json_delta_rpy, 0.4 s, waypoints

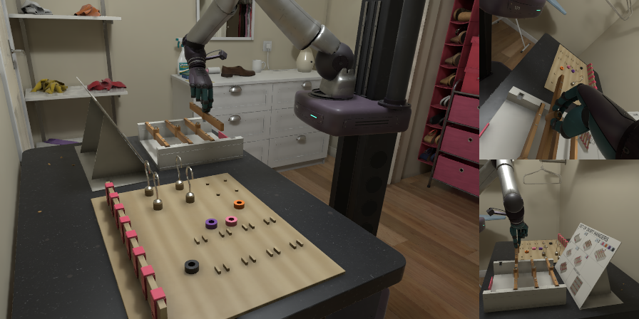R 422 -208 926, 1 1 -100, -5 100 1, 14, tips 16 31 124, 24 59 125, 6 60 125, -9 37 62, -21 41 52. Base. Camera 649 987 1223, -27 -89 -37, -96 28 3

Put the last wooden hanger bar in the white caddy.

{"arm": {"position": {"x": -61.0, "y": -100.1, "z": -34.4}, "rotation": {"roll": -0.3, "pitch": 0.1, "yaw": 0.0}, "grip": 0.00, "thumb": {"thumb_x": 1.0, "thumb_y": 10.1, "thumb_z": -2.8}, "index": {"index_x": -0.9, "index_y": -4.9, "index_z": -1.2}, "middle": {"middle_x": -0.3, "middle_y": -5.9, "middle_z": -2.3}, "ring": {"ring_x": -0.1, "ring_y": -0.1, "ring_z": 0.0}, "little": {"little_x": 0.3, "little_y": 0.1, "little_z": -0.1}}, "base": {"forward": 0.1, "left": 0.1, "turn_left": 0.0}}
